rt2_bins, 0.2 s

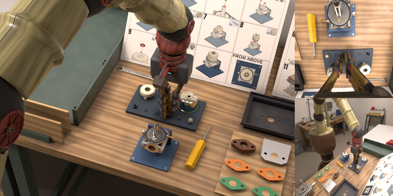R 666 -181 32, 1 -1 -100, 10 100 0, 5. Base. Camera -183 -324 947, 68 16 -71, 25 -97 2

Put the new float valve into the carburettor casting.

0 128 128 128 128 128 128 254 128 128 128
